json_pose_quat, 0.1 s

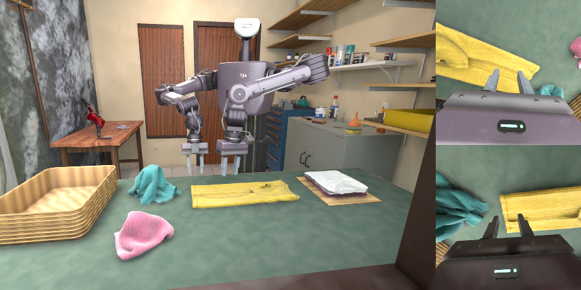R 509 7 94, 20 17 -97, -65 76 0, 41. L 525 182 135, 8 -5 -100, 86 -50 10, 40. Base. Camera 1202 561 453, -81 -52 -27, -54 84 0
{"right": {"position": [0.509, 0.007, 0.094], "rotation": [0.121, -0.343, 0.930, 0.044], "gripper": 0.041}, "left": {"position": [0.525, 0.182, 0.135], "rotation": [0.044, 0.865, 0.500, 0.021], "gripper": 0.040}, "base": [0.000, 0.000, 0.000]}

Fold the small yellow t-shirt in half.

{"right": {"position": [0.508, 0.008, 0.090]}, "left": {"position": [0.546, 0.166, 0.130], "rotation": [0.032, 0.890, 0.454, 0.003]}}
